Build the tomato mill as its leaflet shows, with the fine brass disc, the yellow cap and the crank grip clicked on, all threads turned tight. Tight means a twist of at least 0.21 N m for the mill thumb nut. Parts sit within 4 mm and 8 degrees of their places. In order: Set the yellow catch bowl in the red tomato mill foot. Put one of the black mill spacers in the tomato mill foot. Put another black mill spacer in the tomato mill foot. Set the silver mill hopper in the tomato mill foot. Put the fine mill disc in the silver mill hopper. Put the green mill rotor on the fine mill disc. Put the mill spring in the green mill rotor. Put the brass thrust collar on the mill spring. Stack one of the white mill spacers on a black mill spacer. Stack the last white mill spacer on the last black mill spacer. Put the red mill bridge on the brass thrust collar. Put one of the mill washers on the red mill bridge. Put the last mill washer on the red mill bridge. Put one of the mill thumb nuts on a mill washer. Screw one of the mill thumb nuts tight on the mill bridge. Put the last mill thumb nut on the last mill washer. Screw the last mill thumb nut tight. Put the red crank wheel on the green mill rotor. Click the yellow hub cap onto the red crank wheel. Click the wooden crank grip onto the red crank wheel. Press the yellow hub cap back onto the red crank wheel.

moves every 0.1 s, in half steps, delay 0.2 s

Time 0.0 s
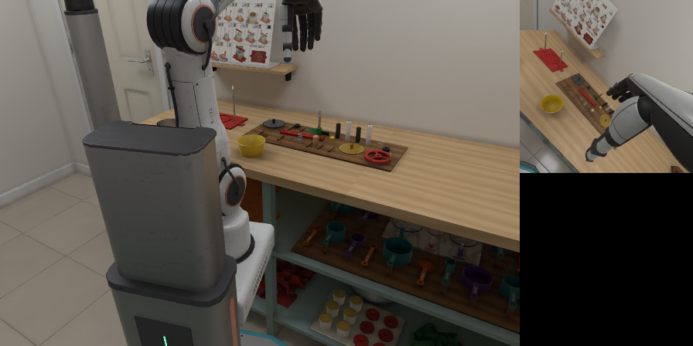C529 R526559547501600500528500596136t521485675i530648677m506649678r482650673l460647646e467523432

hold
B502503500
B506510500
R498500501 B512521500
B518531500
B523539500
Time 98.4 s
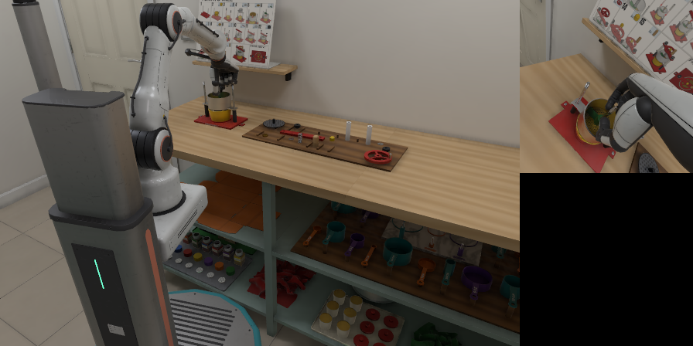C529 R454628671493600504525498597012t525543654i525589656m509563595r486558585l468558575e431535540

Rm500500503r500500503l501498505
Rm500500503r500500503l501499506
Rr500500503l500500503
R501484497r500500503l501500502
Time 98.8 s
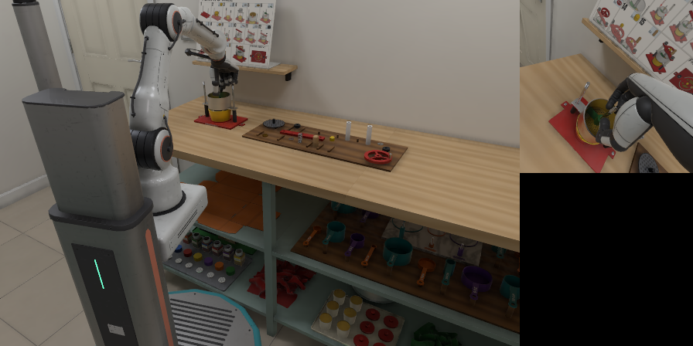C529 R454628671493600504525498597013t524542654i525590656m509562603r486558590l470555581e431535540

R501462497r500500503
R502440495
R503430492
R517436484
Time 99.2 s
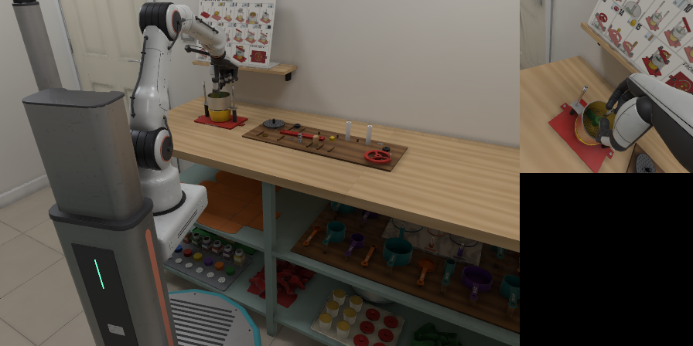C529 R454623671493600505525497597012t524542654i525590656m509562605r486558593l470555584e431534539

R537452469
R558472452498498501500
R574486438
R582502431498498501500
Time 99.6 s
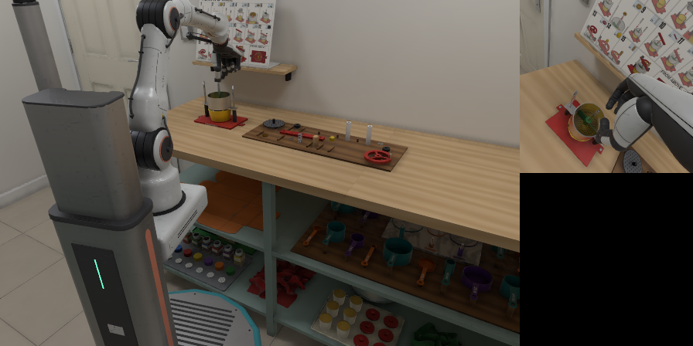C529 R460611666493600505525497597012t524542654i525590656m509562605r486557594l470555584e431532534

R586512431499498498500
R585518434499498498500
R584524432497498499500
R582526433
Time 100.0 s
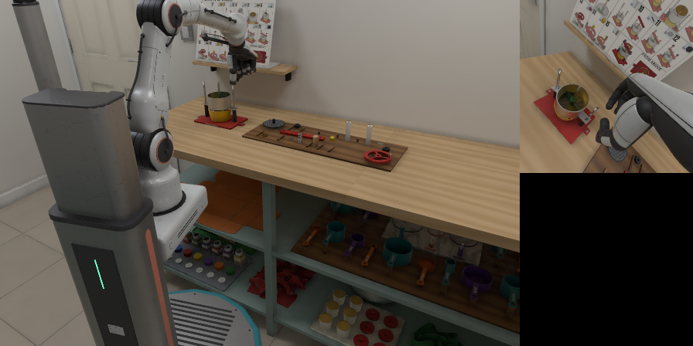C529 R477612652494600504523498597012t524542654i525590656m509562605r486557594l470555584e434529526

R580528434497498499500
R580530434
R580534434497498499500
R579536434
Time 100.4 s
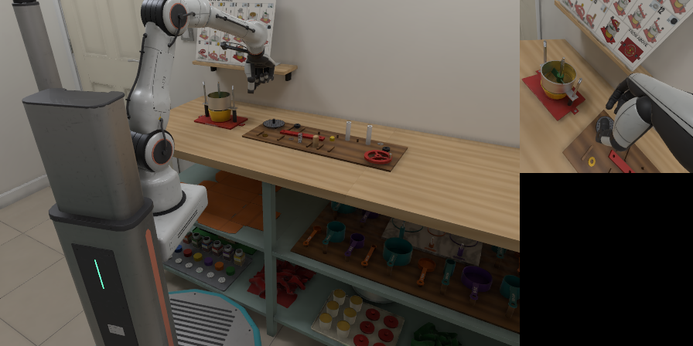C529 R495618638494600503521499598012t524542654i525590656m509562605r486557594l470555584e438529522

R580538432
R576538433497498499500
R575540431
R573542432
